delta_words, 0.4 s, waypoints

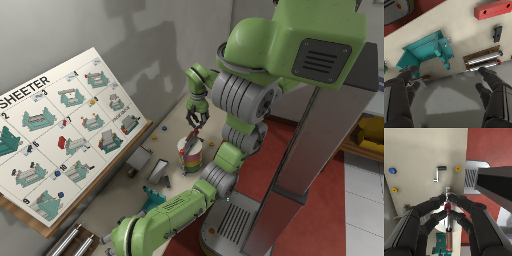R 13 668 706, 0 100 0, 90 0 -44, 2, tips 18 -10 146, 18 8 147, -18 8 147, -18 -9 147. L -218 683 239, -37 85 36, -77 -7 -64, 118, tips 19 67 147, 18 -67 147, -18 -67 147, -18 67 147. Base. Camera 1679, -1 70 71, 100 2 0

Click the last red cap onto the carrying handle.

R down 6 close 2t500507499i500491498m500491498r500509498 L right 0 close 1t500500501i500500500m500500500r500499500 B500500500
